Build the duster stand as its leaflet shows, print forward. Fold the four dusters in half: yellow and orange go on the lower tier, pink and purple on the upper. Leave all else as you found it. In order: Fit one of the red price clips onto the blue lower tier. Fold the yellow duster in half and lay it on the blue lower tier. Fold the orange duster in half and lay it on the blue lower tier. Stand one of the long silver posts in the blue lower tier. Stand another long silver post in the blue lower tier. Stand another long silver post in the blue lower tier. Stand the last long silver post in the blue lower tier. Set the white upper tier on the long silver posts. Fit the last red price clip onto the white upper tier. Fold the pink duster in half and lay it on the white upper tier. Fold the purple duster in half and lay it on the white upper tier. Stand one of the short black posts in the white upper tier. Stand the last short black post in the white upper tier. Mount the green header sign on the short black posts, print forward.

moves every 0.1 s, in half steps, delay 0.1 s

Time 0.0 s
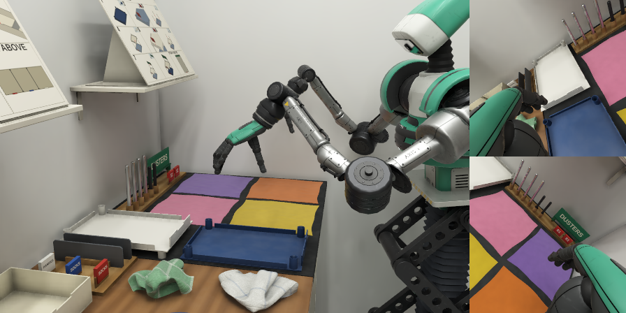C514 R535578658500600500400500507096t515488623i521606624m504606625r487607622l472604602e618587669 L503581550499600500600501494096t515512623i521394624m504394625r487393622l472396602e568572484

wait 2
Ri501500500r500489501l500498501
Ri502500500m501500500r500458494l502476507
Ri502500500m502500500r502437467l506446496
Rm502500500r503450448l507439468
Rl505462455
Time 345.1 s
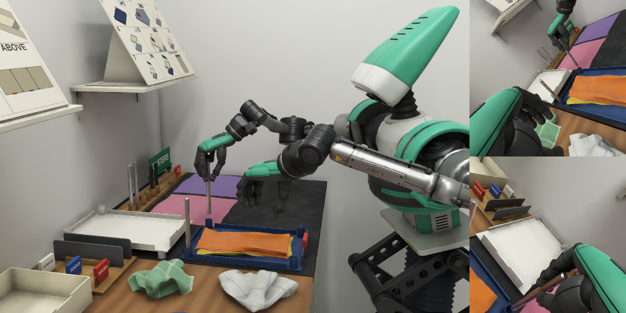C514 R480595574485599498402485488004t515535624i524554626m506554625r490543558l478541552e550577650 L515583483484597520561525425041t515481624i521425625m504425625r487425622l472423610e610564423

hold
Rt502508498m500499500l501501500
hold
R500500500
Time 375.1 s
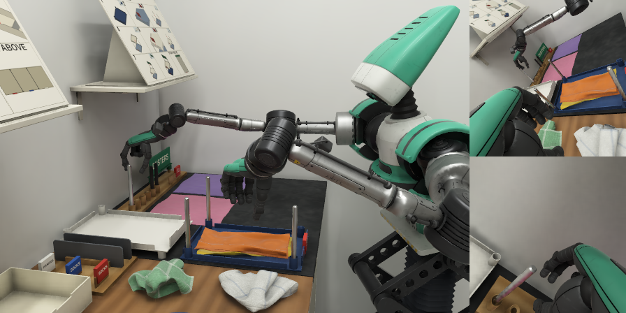C514 R420599610481598504404480522031t515524625i524570626m506570626r490541566l479539560e536567619 L507578472492597524532525409041t515481624i521425625m504425625r487425622l472423610e591571427

R494510478
R492512475
R493516471
R493516473
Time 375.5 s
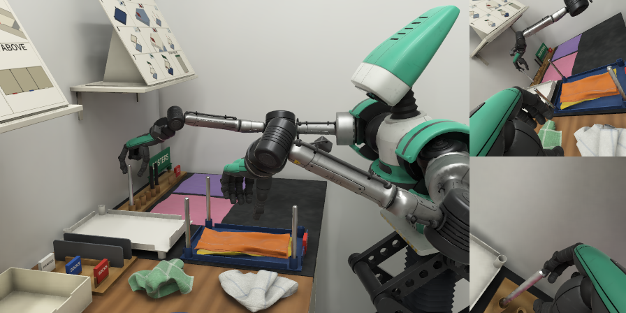C514 R419601606481598504404480521031t515524625i524570626m506570626r490541566l479539560e535567615 L507578472492597524532525409041t515481624i521425625m504425625r487425622l472423610e591571427

R494514478
R496510484
hold
hold
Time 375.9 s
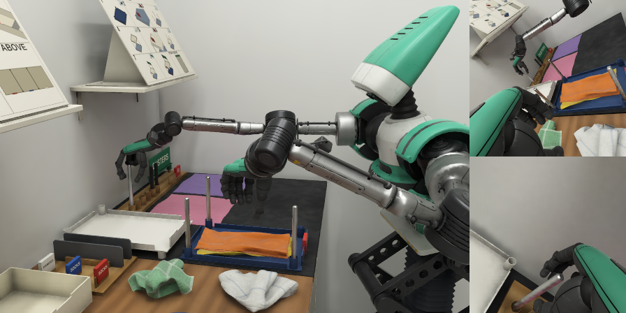C514 R418604602481598504404480522031t515524625i524570626m506570626r490541566l479539560e535565607 L507578472492597524532525409041t515481624i521425625m504425625r487425622l472423610e591571427

hold
R500500500
Rt500504500i500496500m500496500
Rt500506500i500494500m500494500
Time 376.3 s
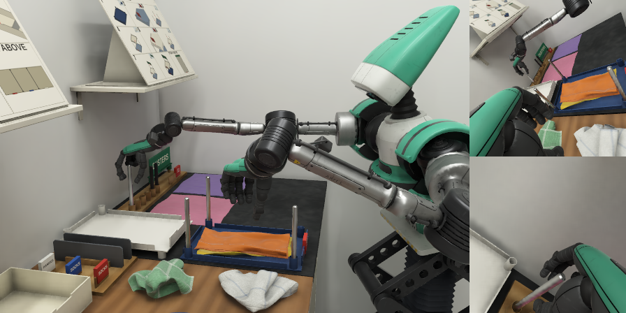C514 R418604602481598504404480522031t515524625i524570626m506570626r490541566l479539560e535565607 L507578472492597524532525409041t515481624i521425625m504425625r487425622l472423610e591571427

Ri500493500m500494500
Rt500505500i500493500m500494500
Rt500505500i500493500m500494500
Rt500505500i500493500m500494500
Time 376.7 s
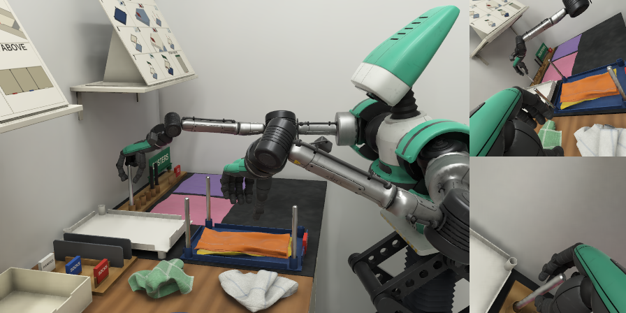C514 R418604602481598504404480521018t515530625i524563626m506563626r490541566l479539560e535565607 L507578472492597524532525409041t515481624i521425625m504425625r487425622l472423610e591571427

Rt500505500i500493500m500494500
Rt500505500i500493500m500494500
Ri499494499m500494499
Rt500504498i499496498m500498498
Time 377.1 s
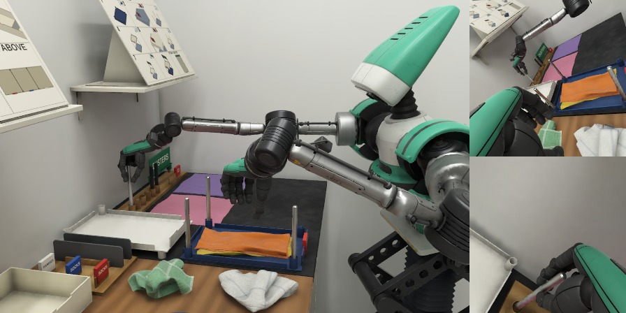C514 R418604602481598504404480521006t515535625i525555627m507556626r490541566l479539560e535565607 L507578472492597524532525409041t515481624i521425625m504425625r487425622l472423610e591571427

Rt501509497i498496498m499497498r500500498l500500498
Ri499497498r500500497
Rl501500497
Ri499496498m500497498r500500497
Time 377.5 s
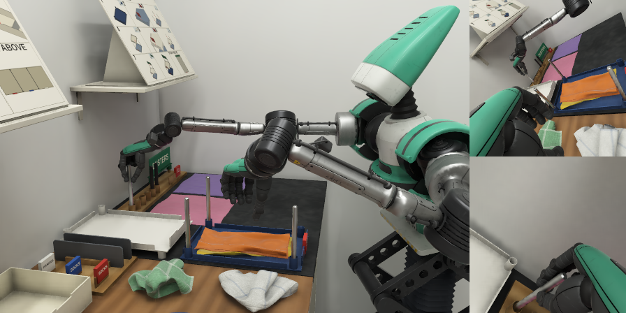C514 R418605602481598504404480522004t515536624i524554626m506555626r490541564l479539558e535565607 L507578472492597524532525409041t515481624i521425625m504425625r487425622l472423610e591571427

Rr500500497l501501498
Rl500500498
Rr500500497l500500498
R500496500
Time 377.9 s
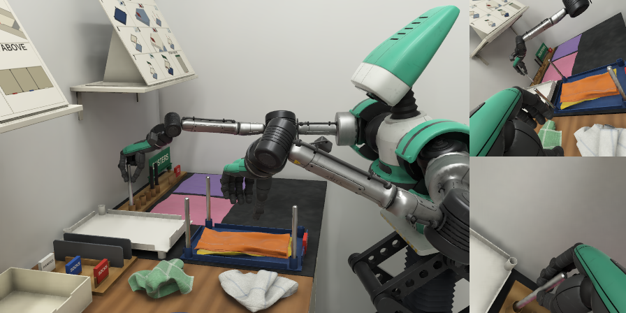C514 R418604602481598504404480522004t515536624i524554625m506555625r490541560l479540555e535565607 L507578472492597524532525409041t515481624i521425625m504425625r487425622l472423610e591571427

R500488500r500501498l500501498
R500476500
R502460499
R505450497
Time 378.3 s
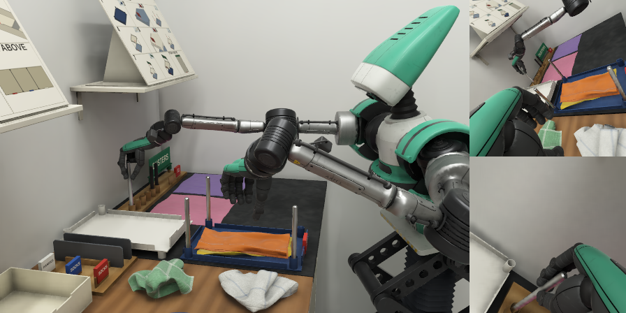C514 R418601602481598504404480522004t515536624i524554625m506555625r490541558l479540553e535564605 L507578472492597524532525409041t515481624i521425625m504425625r487425622l472423610e591571427

R515458500
R531476500
R545490502e513536607
R563492498500498500500e522530605
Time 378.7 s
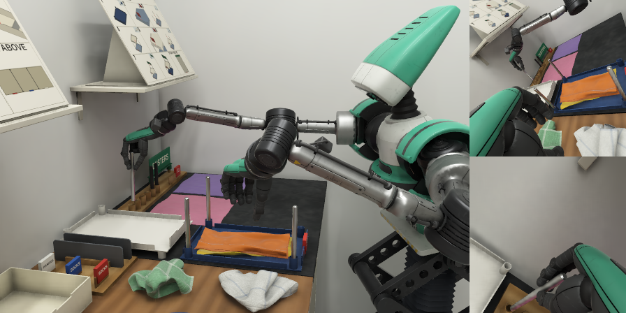C514 R422594601480598504404480521004t515536624i524554625m506555625r490541558l479541553e535565614 L507578472492597524532525409041t515481624i521425625m504425625r487425622l472423610e591571427

R580494494500494500500e530528605
R590492495500486500500
R592492498499474498500
R589492501499466498500
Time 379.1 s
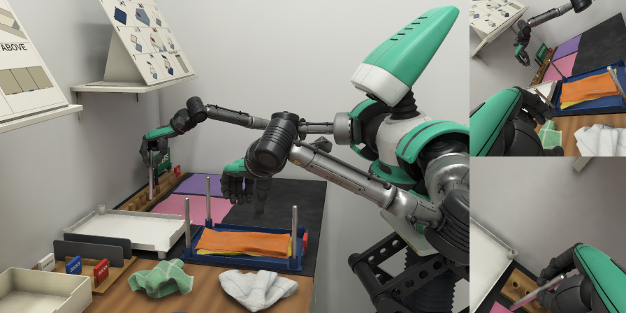C514 R437592601479598504404478515004t515536624i524554625m506555625r490541558l479541553e541571636 L507578472492597524532525409041t515481624i521425625m504425625r487425622l472423610e591571427

R587492500499464498500
R583492499499464498500
R582492497499462496500
R578494494501462498500e550498555
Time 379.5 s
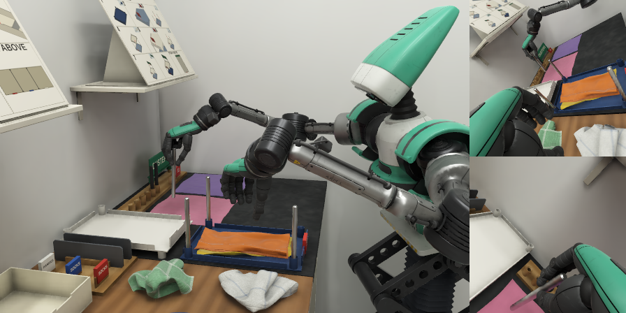C514 R455590601479598498403479491004t515536624i524554625m506555625r490541558l479541553e551574652 L507578472492597524532525409041t515481624i521425625m504425625r487425622l472423610e591571427

R577496491501462498500e549494548
R576496487499462498500
R574494485499462498500
R573498482499462498500
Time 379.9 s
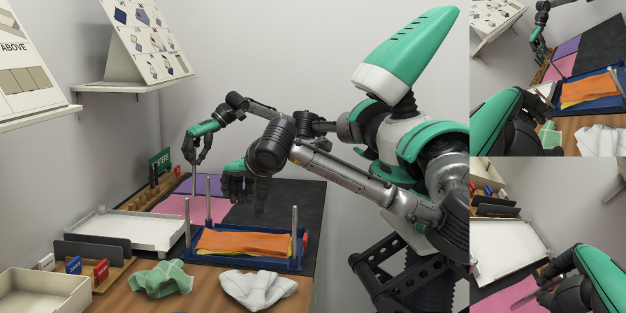C514 R471589598480598493408479466004t515536624i524554625m506555625r490541558l479541553e561574663 L507578472492597524532525409041t515481624i521425625m504425625r487425622l472423610e591571427

R571496482499464498500
R569496481499464498500
R569496481500462500500t500508497i499496499r500501499l500501499
R565498480500464500500
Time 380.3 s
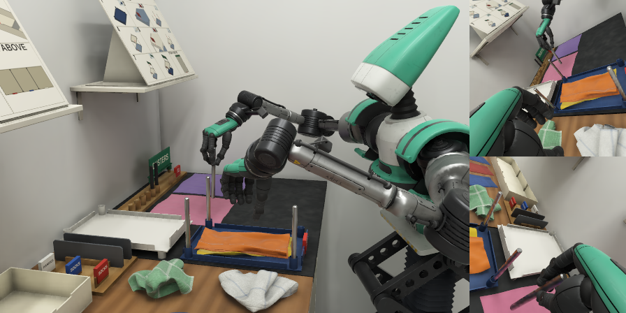C514 R485588595483598489420480444004t515536624i524554625m506555625r490542558l479541553e569574669 L507578472492597524532525409041t515481624i521425625m504425625r487425622l472423610e591571427

R557498482499468498500
R546498483499472498500
R538498483499478498500
R530498487500482500500
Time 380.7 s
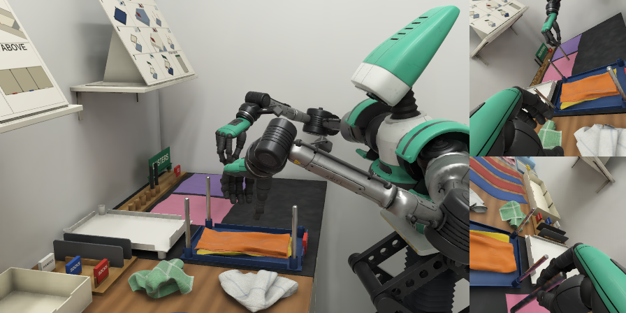C514 R496588591486598485434480428003t515536624i524554626m506555625r490542557l478542552e575573672 L507578472492597524532525409041t515481624i521425625m504425625r487425622l472423610e591571427

R522498489500486500500
R514500493
hold
hold
